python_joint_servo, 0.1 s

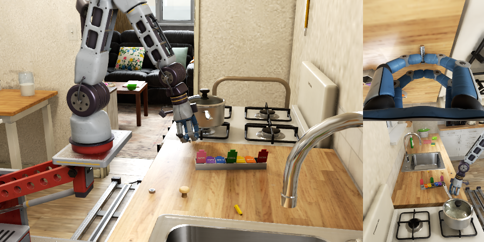R joints 8 10 140 12 14 -105, 690 -40 936, 28 1 -96, 6 100 3, 3, tips 18 -10 130, 18 9 129, -18 6 131, -18 -6 131. Torso joints 393. Base. Camera 855 -1312 1417, -15 94 -30, 99 16 0
arm.servo_j([0.131, 0.173, 2.446, 0.206, 0.251, -1.830])
arm.gripper.move(0.003)
arm.move_thumb(0.018, -0.010, 0.130)
arm.move_index(0.018, 0.009, 0.129)
arm.move_middle(-0.018, 0.006, 0.131)
arm.move_ring(-0.018, -0.006, 0.131)
torso.move(0.393)
base.move(0.000, 0.000, 0.000)

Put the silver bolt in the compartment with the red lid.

arm.servo_j([0.159, 0.095, 2.426, 0.097, 0.342, -1.465])
arm.gripper.move(0.000)
arm.move_thumb(0.018, -0.009, 0.129)
arm.move_index(0.018, 0.008, 0.129)
arm.move_middle(-0.018, 0.001, 0.129)
arm.move_ring(-0.018, -0.001, 0.129)
